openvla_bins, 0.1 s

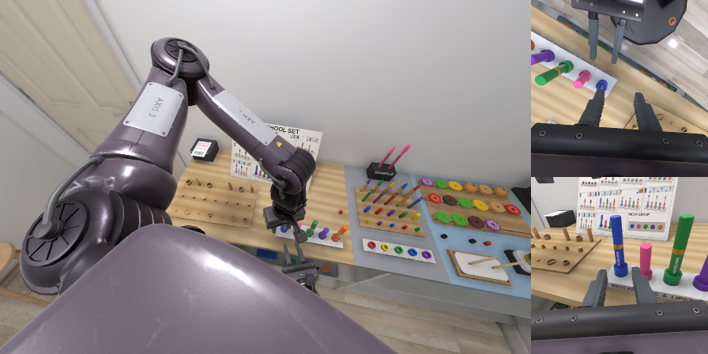R 96 260 656, -17 -64 75, 99 -13 10, 34. L 51 164 579, -1 61 79, -96 21 -17, 41. Base. Head 34 53. Camera 771, 0 -60 -80

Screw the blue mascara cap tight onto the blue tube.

done
